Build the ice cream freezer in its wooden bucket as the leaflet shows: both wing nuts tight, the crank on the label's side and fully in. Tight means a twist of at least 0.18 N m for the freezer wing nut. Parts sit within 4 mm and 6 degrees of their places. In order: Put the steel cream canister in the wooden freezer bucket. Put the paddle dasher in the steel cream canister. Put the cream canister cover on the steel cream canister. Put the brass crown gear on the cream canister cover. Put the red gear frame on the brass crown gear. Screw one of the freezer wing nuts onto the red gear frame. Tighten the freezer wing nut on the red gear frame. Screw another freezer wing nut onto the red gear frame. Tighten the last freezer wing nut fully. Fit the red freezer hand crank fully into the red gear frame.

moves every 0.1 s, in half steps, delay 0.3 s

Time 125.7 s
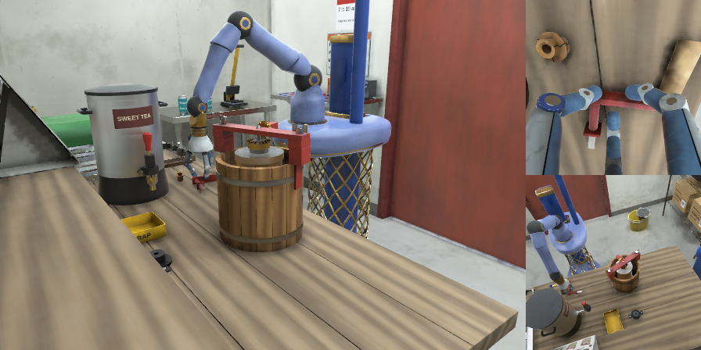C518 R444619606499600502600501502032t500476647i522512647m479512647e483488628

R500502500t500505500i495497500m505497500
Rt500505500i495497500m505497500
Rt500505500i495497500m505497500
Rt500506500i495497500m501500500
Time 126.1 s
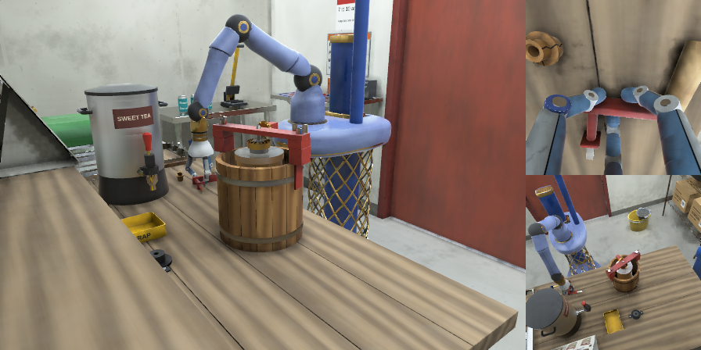C518 R443621606498600502600502502020t500482647i516509647m484509647e482490627

Rt500506499i495497500m500500499
Rt500507499i495497500
Rt500507499i495497500
Rt500507499i495497499
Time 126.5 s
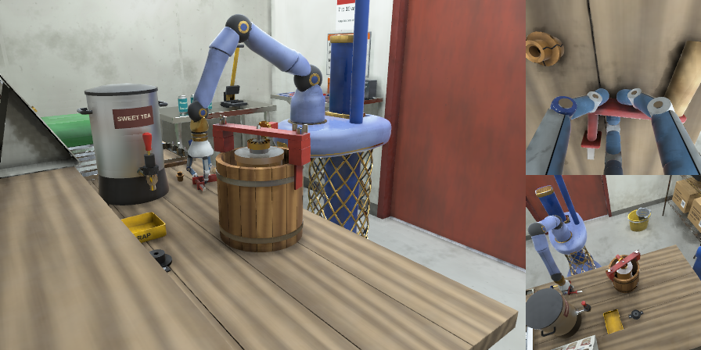C518 R443621606498600502600502502013t500486648i510506647m485509648e482490627

Ri497498499m502499499
Rt500509494i489493492m514492493
Rt500517489i479488483m524486485
Rt500522484i473484476m531482478
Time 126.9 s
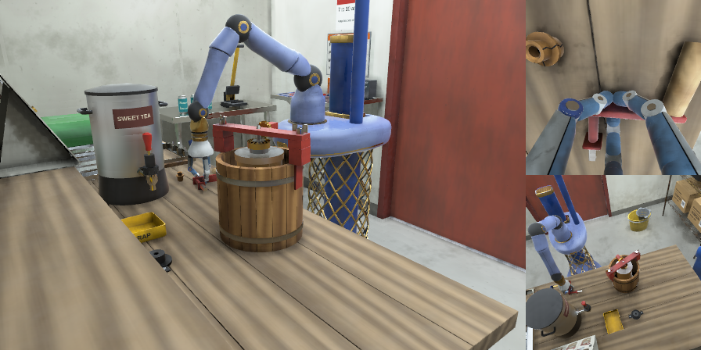C518 R443621606498600502600502502007t500492648i506504647m483510648e482490627

Rt500519487i476486480m527484481
Rt500515491i481489486m522487486
hold
hold
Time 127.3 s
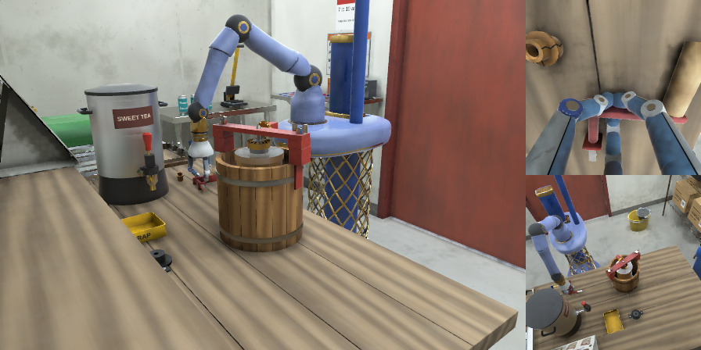C518 R443622606498600502600502502003t500493645i504503645m485508647e482490627

R498496502
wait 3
R500488500
R500474500
R502450500
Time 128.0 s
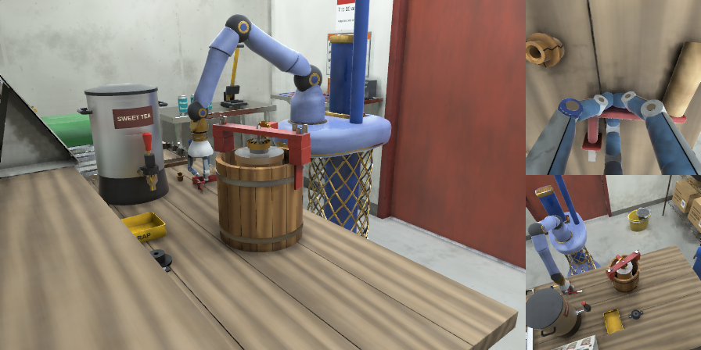C518 R443621606498600502600502502004t500493646i505503646m485508647e482490627

R502434500t500516490i480488484m524487485
R500422500t500518489i478487482m526486483
R500424500t500520487i475486479m529484480
R500440500t500520486i474485477m530484478
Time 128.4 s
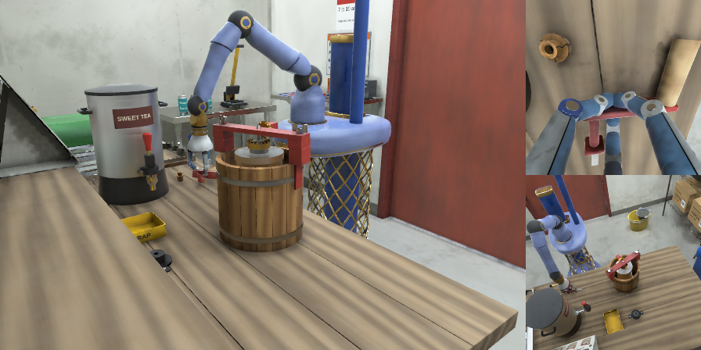C518 R443613606498600502600502502004t500493646i505503646m484508647e485484630

R502462500i474485478
R502480500m531485479
R500492500t500520487
hold
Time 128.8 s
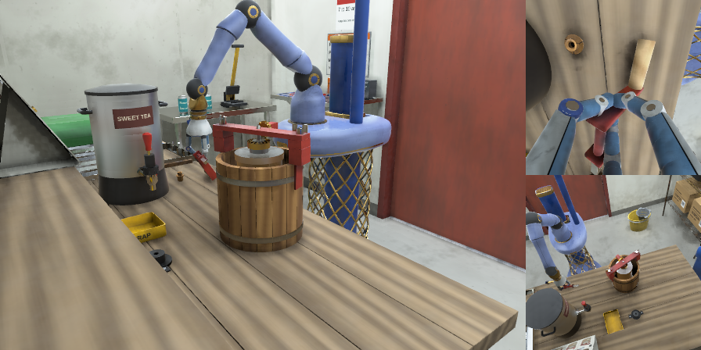C518 R443601606498600502600502502003t500494645i504503645m484507647e491477633

hold
hold
hold
hold
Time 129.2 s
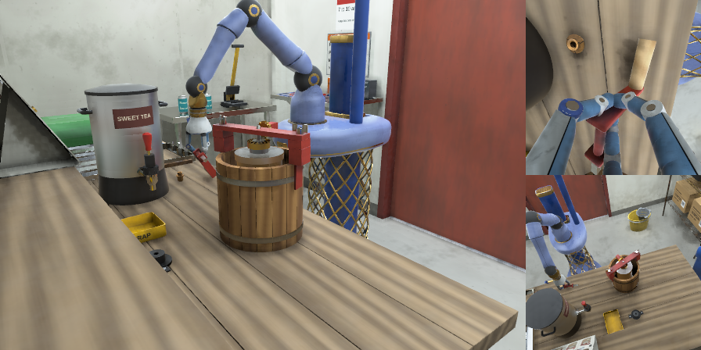C518 R443600606498600502600502502003t500494645i504503645m484507647e491477633

R502498500
hold
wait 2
R506490496500502498500
R514482490500504500500e518488490
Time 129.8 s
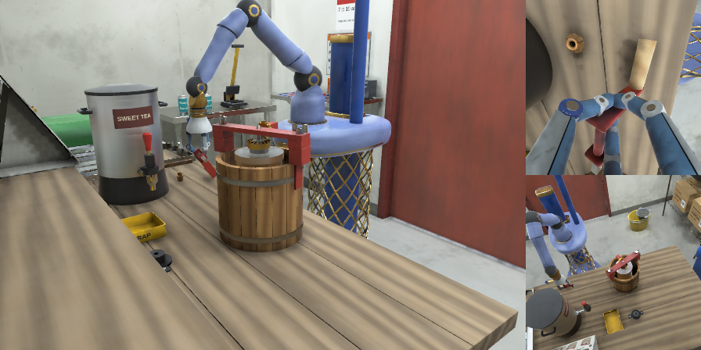C518 R443600606498600502600502502003t500494645i504503645m484507647e491477633

R535472477500510502500
R555466463498516504500
R573462450498522508500
R583458444498526510500
R589456440498526510500
